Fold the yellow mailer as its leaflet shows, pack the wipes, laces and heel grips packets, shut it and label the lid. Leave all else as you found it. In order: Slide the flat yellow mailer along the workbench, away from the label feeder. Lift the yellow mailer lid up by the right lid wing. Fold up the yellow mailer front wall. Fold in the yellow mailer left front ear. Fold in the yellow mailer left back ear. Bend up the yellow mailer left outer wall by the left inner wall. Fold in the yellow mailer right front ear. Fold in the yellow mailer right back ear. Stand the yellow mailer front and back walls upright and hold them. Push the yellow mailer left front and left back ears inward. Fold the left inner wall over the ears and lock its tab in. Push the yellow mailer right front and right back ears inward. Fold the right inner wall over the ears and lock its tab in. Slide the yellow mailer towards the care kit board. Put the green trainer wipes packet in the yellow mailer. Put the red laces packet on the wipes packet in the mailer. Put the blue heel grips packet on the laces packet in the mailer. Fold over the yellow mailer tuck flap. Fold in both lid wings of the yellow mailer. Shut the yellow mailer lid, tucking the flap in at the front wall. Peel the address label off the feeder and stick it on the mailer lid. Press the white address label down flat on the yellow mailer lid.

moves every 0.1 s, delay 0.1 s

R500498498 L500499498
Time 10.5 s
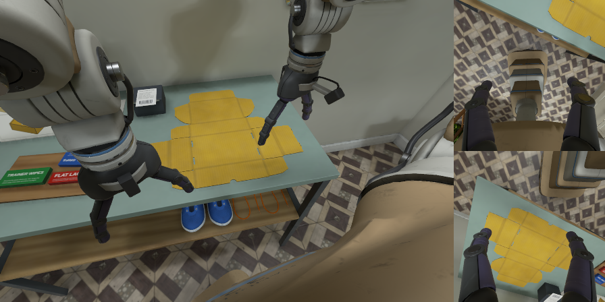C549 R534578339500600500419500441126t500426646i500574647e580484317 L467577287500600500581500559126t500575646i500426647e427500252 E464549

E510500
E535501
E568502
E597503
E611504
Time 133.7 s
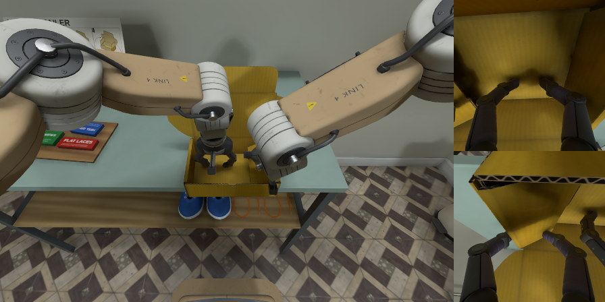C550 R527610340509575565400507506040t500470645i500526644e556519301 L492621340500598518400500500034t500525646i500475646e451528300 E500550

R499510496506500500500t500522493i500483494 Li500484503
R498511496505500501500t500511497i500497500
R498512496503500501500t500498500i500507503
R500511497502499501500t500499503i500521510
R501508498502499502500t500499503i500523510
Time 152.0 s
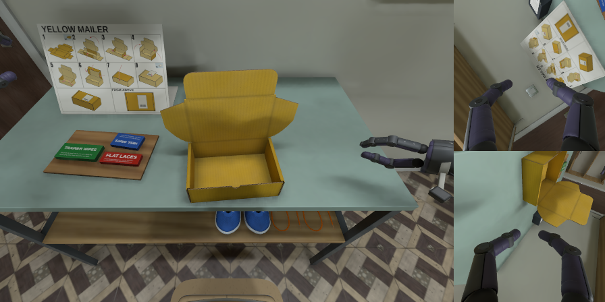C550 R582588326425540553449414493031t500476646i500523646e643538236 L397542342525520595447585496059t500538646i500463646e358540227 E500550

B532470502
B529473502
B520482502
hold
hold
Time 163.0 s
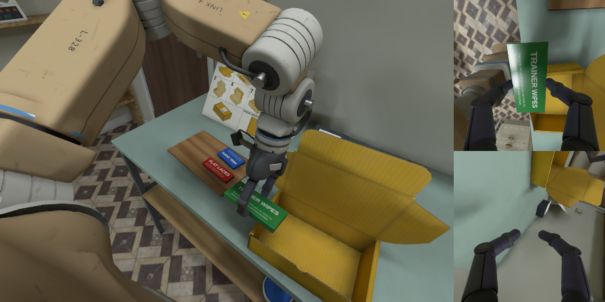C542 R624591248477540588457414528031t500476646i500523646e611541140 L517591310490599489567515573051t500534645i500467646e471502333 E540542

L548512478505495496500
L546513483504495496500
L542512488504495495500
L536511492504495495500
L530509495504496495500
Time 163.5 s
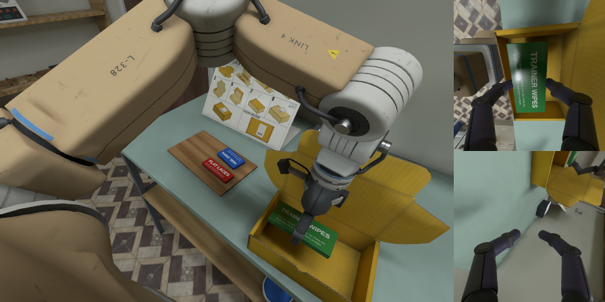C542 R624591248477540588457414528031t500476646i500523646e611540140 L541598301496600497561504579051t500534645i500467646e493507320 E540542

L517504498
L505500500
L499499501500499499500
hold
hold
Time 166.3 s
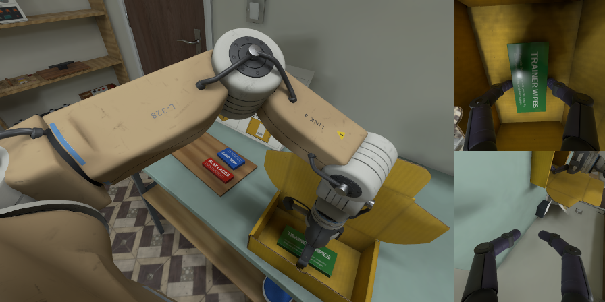C542 R624591248477540588457414528031t500476646i500523646e611540140 L548624301500600500559500581057t500538646i500464646e503525317 E540542

Lt500504500i500490501
Lt500501500i500492501
Lt500499500
hold
hold
L498477499
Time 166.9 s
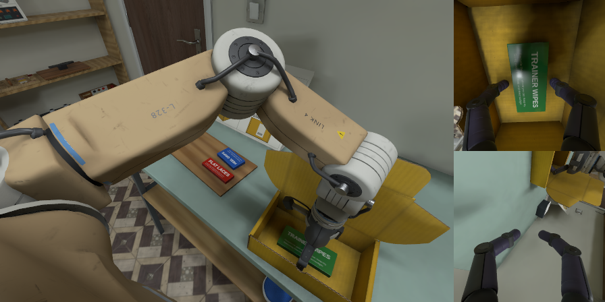C542 R624591248477540588457414528031t500476646i500523646e611540140 L548624301500600500559500581070t500543646i500456647e503525317 E540542

L498455499
L498445500i500502500
L494448500499498501500t500503500i500501500
L477458502497493503500
L460471504495487506500t500507500i500496500e473481517
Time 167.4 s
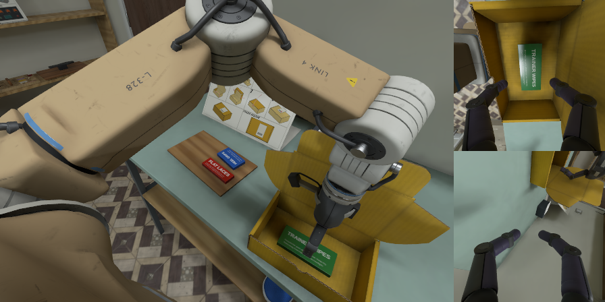C542 R624591248477540588457414528031t500476646i500523646e611540140 L546601301500600500557500582073t500544646i500454647e499512317 E540542

L451479509495483506500
L449483514495481505500t500506500i500495500
L449486521495479504500t500506500i500494500
L452489527494477502500
L457494533494474499500t500509500i500490500
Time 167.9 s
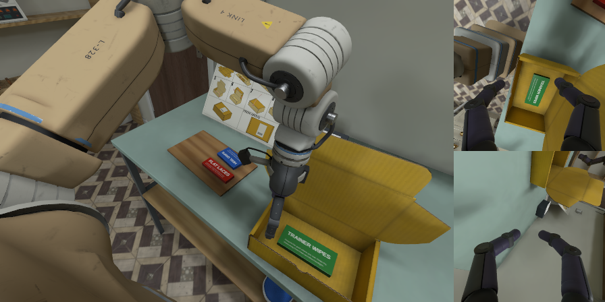C542 R624591248477540588457414528031t500476646i500523646e611540139 L521592308495599490526511596088t500553646i500448647e478505331 E540542

L462500538495473496500t500504500i500496500
L468507543497472495500t500511500i500489500e443514517
L474512544499473495500t500503500i500496500
L477514547502474495500t500511500i500488500
L479516547504476496500t500503500i500497499
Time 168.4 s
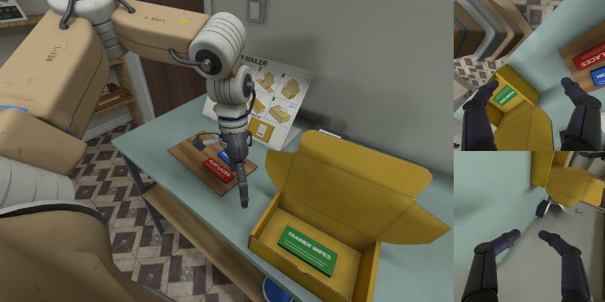C542 R624591248477540588457414528031t500476646i500523646e611540139 L505595330511598484478518596109t500563646i500438647e447512342 E540542

L480516546506477497500t500507500i500490499
L480515546508478498500t500506500
L482513543510480500500
L485510538510482501500i500498500
L488507534510484501500e498501500
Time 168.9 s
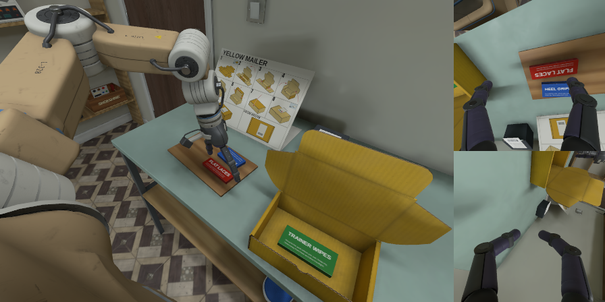C542 R624591248477540588457414528031t500476646i500523646e612540139 L495603355517599502442508581126t500574646i500426646e433521344 E540542

L490504528509487501500
L494501516506493501500
L497500505503498500500
hold
hold
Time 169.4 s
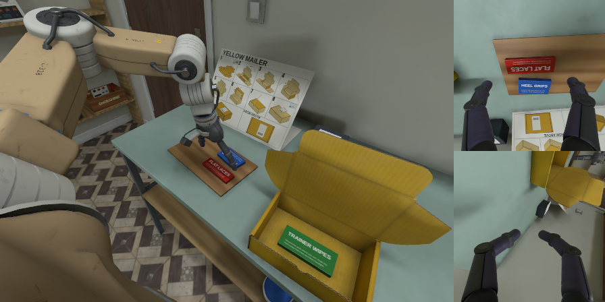C542 R624591248477540588457414528031t500476646i500523646e611540139 L492606365515598514431500572126t500574646i500426646e432521343 E540542

L500498499
hold
L500498499
L500498499
hold
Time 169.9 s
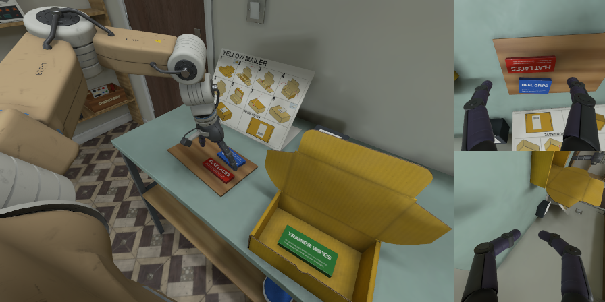C542 R624591248477540588457414528031t500476646i500523646e611540139 L492605365515598515431500572126t500574646i500426646e432521344 E540542

L500499499
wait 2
Lt500502499i500498499
Lt500509495i500491496
Lt500519488i500481489
Lt500523483i500475485
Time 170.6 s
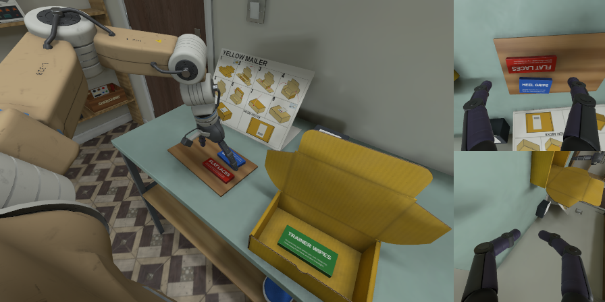C542 R624591248477540588457414528031t500476646i500523646e611540139 L492605364515598515431500572126t500577645i500424645e432521344 E540542

Lt500519485i500479486
hold
Li500495495
hold
hold
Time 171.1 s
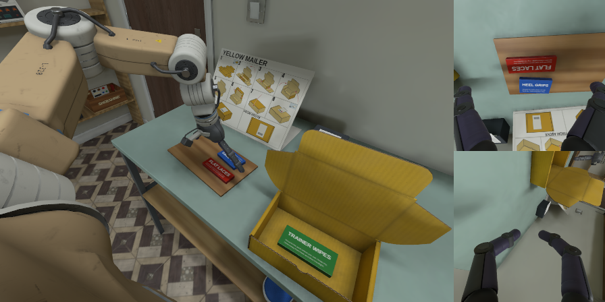C542 R624591248477540588457414528031t500476646i500523646e611540139 L492605364515598515431500572126t500601627i500399630e432521344 E540542

L499501500t500498501i500502502
L498504500t500493505i500510508
L498505500t500495504i500505503
L498505500t500498501i500503502
L499505500500499500500t500490506i500516508
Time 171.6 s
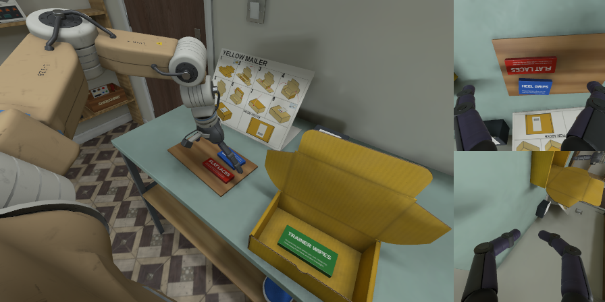C542 R624591248477540588457414528031t500476646i500523646e611540139 L492607365515598515431500572126t500597630i500405634e432522344 E540542

L499505500t500496504i500503501
L499504501t500498502i500502500
L498504501t500500502i500499500
L498505500t500497503
L499505500i500505504
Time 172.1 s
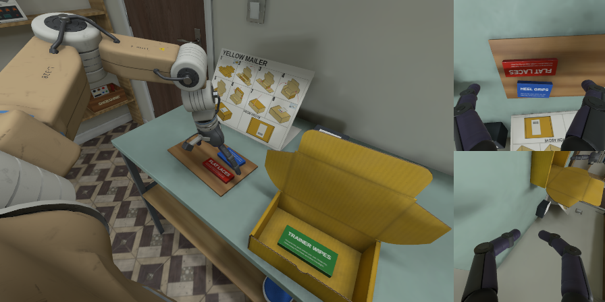C542 R624591248477540588457414528031t500476646i500523646e611540139 L492610365514598515430500572126t500592634i500410636e432523344 E540542

L499505500t500496503i500504502
L499505500t500491505i500515507
L498505500t500494504i500505503
L498505500t500493503i500511505
L498505500t500484506i500525507
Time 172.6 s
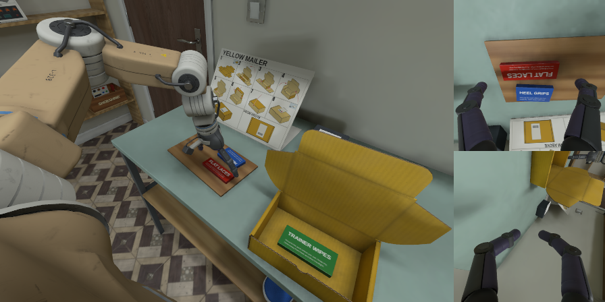C542 R624591248477540588457414528031t500476646i500523646e611540139 L492613365514598515430500571126t500583640i500421643e433525345 E540542

L499506500t500498502i500501502
L499509500i500496500
L499511500t500502501i500491499
L499512500
L499511499i500502501
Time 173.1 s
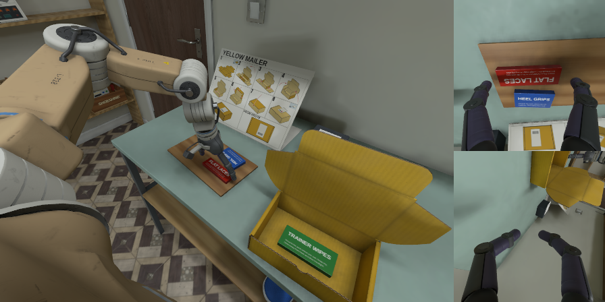C542 R624591248477540588457414528031t500476646i500523646e611540139 L491618366514598515430500571126t500579644i500424646e433528345 E540542

L499509499t500498501i500501500
L499506499i500501500
L499502500
hold
hold
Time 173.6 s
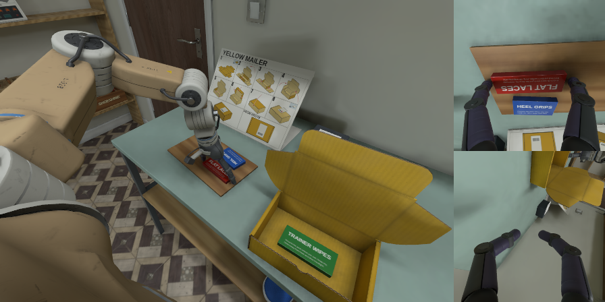C542 R624591248477540588457414528031t500476646i500523646e611540139 L491623366515598515430500572126t500575646i500426646e434530345 E540542

L499499499t500494500i500506500
Lt500487500i500513500
Lt500489500i500509500
Lt500487503i500522504
Lt500473504i500543503
Lt500461502i500561496
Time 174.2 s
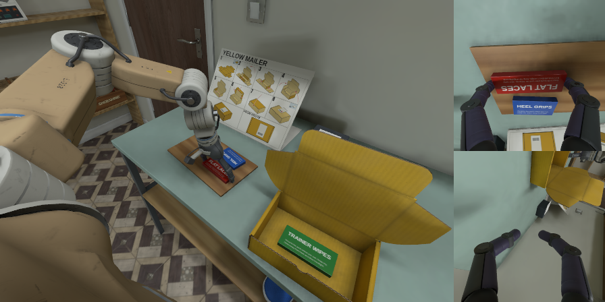C542 R624591248477540588457414528031t500476646i500523646e612540139 L492623366515598515430500571115t500566646i500434647e434530346 E540542

L499499500i500559496
L498491500t500460499i500560493
L499481500
L500476500t500464500i500556495
L499476499t500465500i500554496e501487498
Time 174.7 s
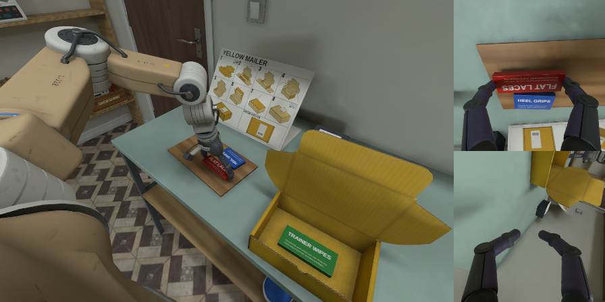C542 R624591248477540588457414528031t500476646i500523646e612540139 L492618366515598515430500572110t500563647i500436647e433528345 E540542

L498485499t500468501i500551497e501489498
Lt500470501i500548498e503497500
Lt500471501i500546499
Lt500472501i500544499
L499499496499500500500t500473502i500542500
